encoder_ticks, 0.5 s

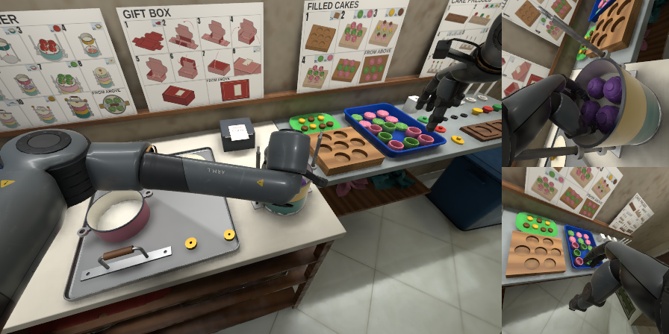R joints 77 114 -66 98 -92 70 -142, 521 -471 261, 0 0 -100, 86 -51 0, 80, tips 17 -1 124, 28 95 125, 6 95 125, -13 40 67. L joints 87 26 -86 104 41 -82 74, 544 -122 86, 19 26 -95, -91 42 -7, 25, tips 17 -18 123, 26 -74 125, 6 -43 70, -13 -40 62. Torso joints 572. Base. Head -7 43. Camera 132 -10 511, 72 -9 -69, -12 -99 0
2928,3340,1296,3160,1005,2843,430,80,17,-1,124,28,95,125,6,95,125,-13,40,67,3035,2341,1071,3236,2519,1112,2886,25,17,-18,123,26,-74,125,6,-43,70,-13,-40,62,572,0,0,2048,1969,2543

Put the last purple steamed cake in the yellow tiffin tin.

2928,3340,1296,3161,1005,2843,430,80,17,-2,124,28,94,125,6,95,125,-13,41,66,3035,2340,1072,3236,2519,1112,2886,29,17,-14,123,26,-77,125,6,-43,69,-13,-41,62,572,0,0,2048,1969,2543
